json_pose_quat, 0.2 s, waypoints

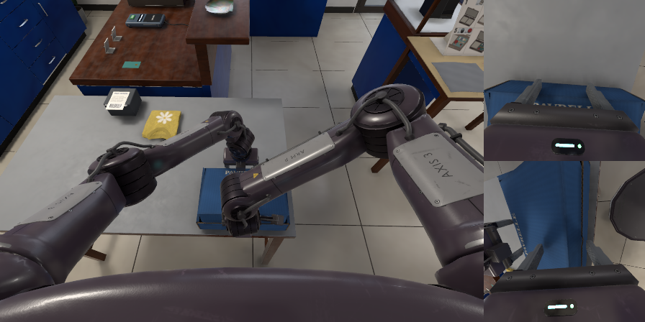R 371 -3 114, 41 0 -91, -91 1 -41, 86. L 563 2 65, 17 -1 -98, -2 -100 0, 90. Base. Head 0 57. Camera 127 0 791, 54 0 -84, 0 -100 0
{"right": {"position": [0.371, -0.003, 0.114], "rotation": [0.146, -0.688, 0.695, -0.148], "gripper": 0.086}, "left": {"position": [0.563, 0.002, 0.065], "rotation": [0.003, 0.996, -0.009, 0.087], "gripper": 0.090}, "base": [0.000, 0.000, 0.000], "head": [-0.001, 1.000]}

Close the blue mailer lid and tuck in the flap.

{"right": {"position": [0.358, -0.003, 0.118], "rotation": [0.145, -0.688, 0.696, -0.146]}, "left": {"position": [0.564, 0.002, 0.064]}, "head": [-0.006, 0.999]}
